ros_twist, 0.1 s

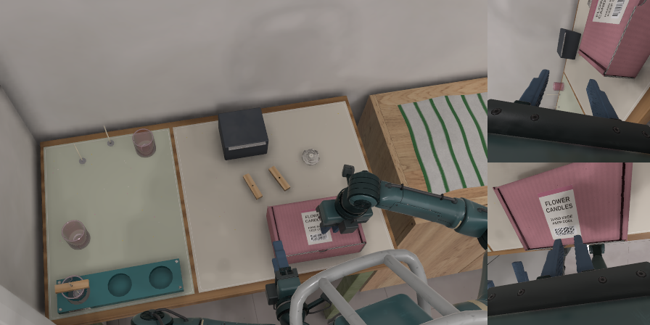R 409 -99 129, 1 17 -98, -1 -98 -17, 18. L 365 39 138, 97 -2 -26, -26 1 -97, 60. Base. Camera -2 217 1353, 45 -11 -89, -19 -98 2

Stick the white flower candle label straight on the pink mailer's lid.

right_twist: {linear: {x: 0.024, y: -0.193, z: 0.129}, angular: {x: -0.05, y: 0.06, z: -0.01}}
right_gripper: {position: 0.051}
left_twist: {linear: {x: 0.000, y: 0.000, z: 0.000}, angular: {x: 0.00, y: 0.00, z: 0.00}}
left_gripper: {position: 0.060}
cmd_vel: {linear: {x: 0.000, y: 0.000}, angular: {z: 0.00}}
